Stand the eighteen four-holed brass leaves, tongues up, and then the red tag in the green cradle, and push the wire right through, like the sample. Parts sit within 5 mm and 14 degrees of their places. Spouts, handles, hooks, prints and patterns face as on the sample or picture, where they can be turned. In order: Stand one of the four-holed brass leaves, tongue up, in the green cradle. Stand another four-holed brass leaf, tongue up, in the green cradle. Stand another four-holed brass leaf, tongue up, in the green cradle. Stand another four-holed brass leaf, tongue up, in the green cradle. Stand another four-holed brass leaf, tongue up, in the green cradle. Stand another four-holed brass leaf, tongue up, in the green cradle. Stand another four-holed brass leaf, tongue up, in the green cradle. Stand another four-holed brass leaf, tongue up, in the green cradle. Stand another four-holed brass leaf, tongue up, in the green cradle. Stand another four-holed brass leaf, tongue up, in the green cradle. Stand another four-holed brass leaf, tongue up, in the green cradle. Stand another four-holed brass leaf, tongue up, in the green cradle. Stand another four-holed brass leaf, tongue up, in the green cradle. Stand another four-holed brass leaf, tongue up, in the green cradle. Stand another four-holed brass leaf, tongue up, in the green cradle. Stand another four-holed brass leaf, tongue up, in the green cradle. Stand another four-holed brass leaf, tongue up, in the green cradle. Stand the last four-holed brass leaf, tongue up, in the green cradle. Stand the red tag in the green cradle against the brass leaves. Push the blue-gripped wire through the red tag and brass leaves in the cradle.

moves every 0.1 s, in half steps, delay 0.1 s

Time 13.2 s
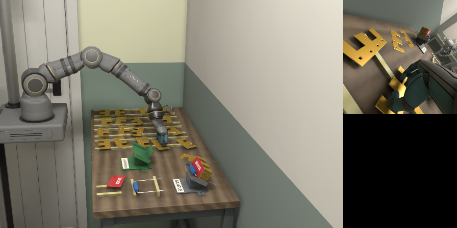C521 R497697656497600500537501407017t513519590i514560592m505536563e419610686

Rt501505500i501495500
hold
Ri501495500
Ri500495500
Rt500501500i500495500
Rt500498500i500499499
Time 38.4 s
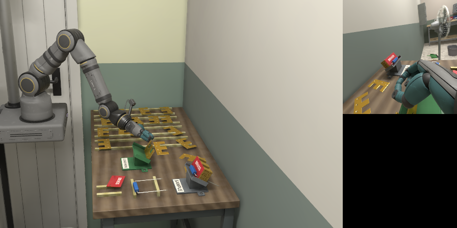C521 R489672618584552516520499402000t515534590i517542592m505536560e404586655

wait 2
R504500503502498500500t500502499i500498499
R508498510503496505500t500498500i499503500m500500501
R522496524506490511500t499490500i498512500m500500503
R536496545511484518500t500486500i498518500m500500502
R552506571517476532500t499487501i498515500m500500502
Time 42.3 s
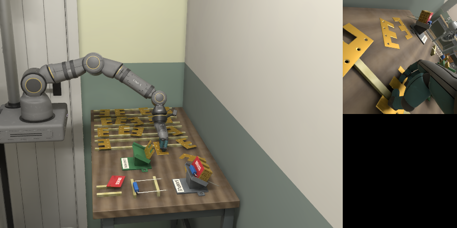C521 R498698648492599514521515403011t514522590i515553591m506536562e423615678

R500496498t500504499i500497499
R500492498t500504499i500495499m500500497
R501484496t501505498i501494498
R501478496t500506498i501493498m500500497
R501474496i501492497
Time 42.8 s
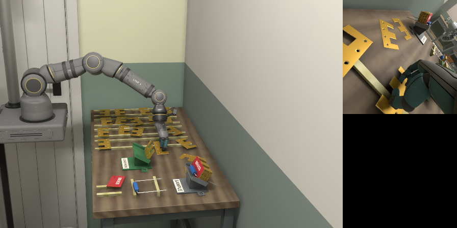C521 R498697648492599514521515403010t515523591i515554592m506536557e422614678

R501474496
R501478496t500507497m500500498
R500484498
R500490498
Rm500501498
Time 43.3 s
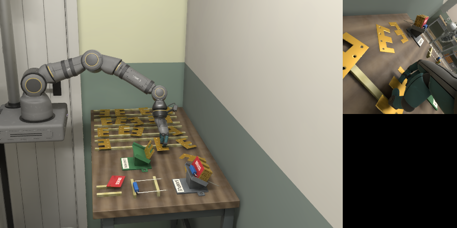C521 R498692647493599514521515403009t514523591i515553592m506537554e422612678

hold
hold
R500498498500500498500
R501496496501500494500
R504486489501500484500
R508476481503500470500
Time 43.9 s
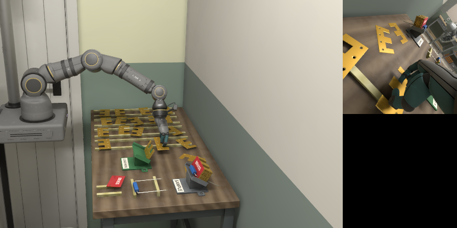C521 R498692647494599514521515403010t514523591i515553592m506538553e421611678

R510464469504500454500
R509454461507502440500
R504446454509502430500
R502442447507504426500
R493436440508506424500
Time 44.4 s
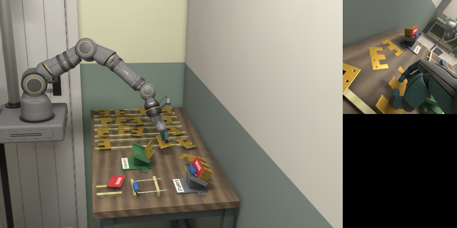C521 R501684641528594517525510404010t514523591i515553592m506538553e415598679

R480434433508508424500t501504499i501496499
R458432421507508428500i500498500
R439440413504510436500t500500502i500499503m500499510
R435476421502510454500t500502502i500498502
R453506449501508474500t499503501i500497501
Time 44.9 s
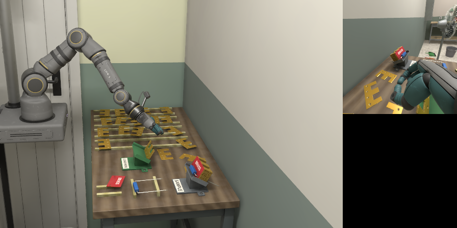C521 R496669625574564519523502403000t515530589i516545590m506537555e408589679

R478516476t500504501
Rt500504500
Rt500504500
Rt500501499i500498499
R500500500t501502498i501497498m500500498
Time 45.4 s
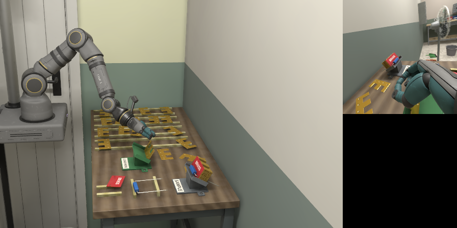C521 R491669619582555516520500402000t514534591i516543592m506536562e409590677

Rm500500497
Rt500502499
Rt500502499i500497499m500500497
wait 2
R504500501t500501499i500499499
R507502505501498504500t500495501i499506500m500500501
R519508520501494514500t499488501i498515500m500500502
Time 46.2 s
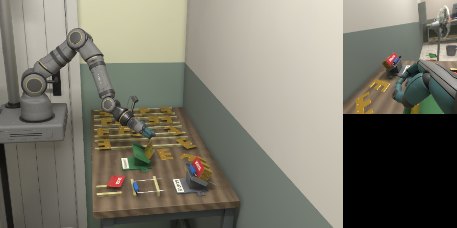C521 R491669619582555516520500402000t515533590i516543591m506536558e409590677

R530512534504490525500t499486500i498517500
R541520552501484539500t499489500m500500502
R547526564501480551500m499500503
R547540574495480562500t500498500
R543550573490480567500
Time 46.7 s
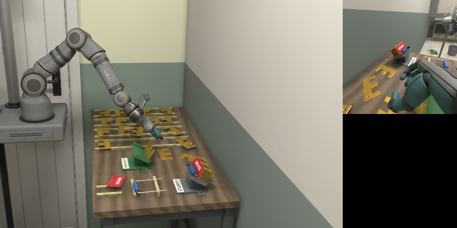C521 R498675629563574525529507404017t513519591i514560591m505536562e408589675

R534556567483484570500
R527556552479490569500
R519560532474498564500
R512564510471506556500
R505560493474512544500
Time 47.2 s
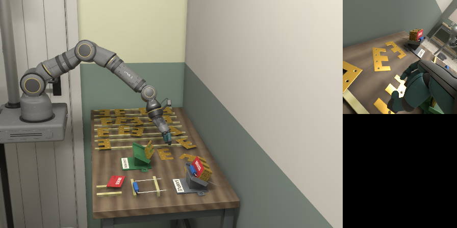C521 R503688640516598515532509406017t514518591i514561591m505536562e417600673

R499548484478514531500
R497530483485512517500
R498516489490508508500
hold
hold
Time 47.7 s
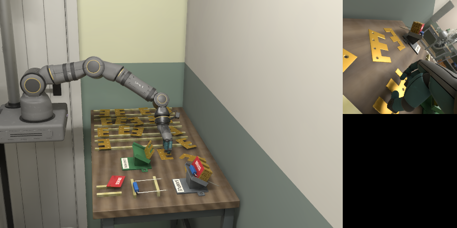C521 R503696638497600501522501403017t514518591i514561591m505536562e424618674

hold
R498502498
R498506498500498500500
R498512498
R498516500
R498514500
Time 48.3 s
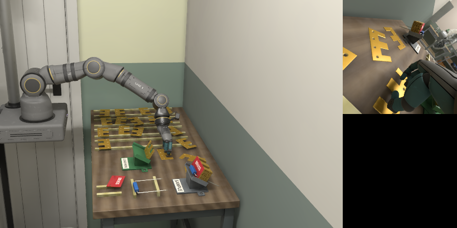C521 R502698637497600501523501403017t514518591i514561591m505536562e424619674

R500512500
hold
hold
hold
Rt500503500i500498501
Rt501505500i501496501
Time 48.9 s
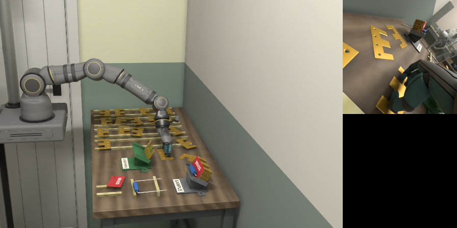C521 R502700637498600500523501403017t514518591i514560591m505536562e424620674

hold
Ri501495501
Rt500502500i500495501
Ri500495501
Rt500500499i500499500
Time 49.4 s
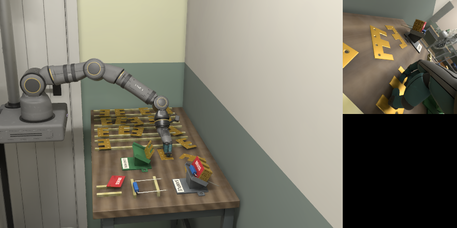C521 R502700637498600500523501403010t514523591i515555592m505536562e424620674

Ri500498499m500500499
Rt500502498i500497498m501500497
R498498500
R498494500t501504499i501496499m500500497
R498486500m500500497
R500478500t500503499
